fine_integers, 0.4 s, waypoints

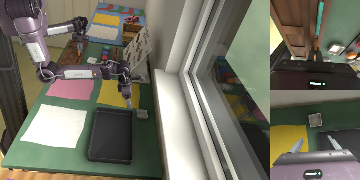R 548 -336 94, 29 -8 -96, -24 -97 0, 85. L 316 268 54, -9 -37 -92, 97 -24 0, 5. Base. Camera 246 -1150 846, 29 74 -61, 96 -25 16
54842,-33643,9360,30443,-3762,4586,8540,31600,26817,5445,22568,17618,-4534,537,0,0,0

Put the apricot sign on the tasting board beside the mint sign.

54836,-33641,9366,30440,-3762,4586,8540,31587,26767,4986,22563,17619,-4538,443,11,22,3
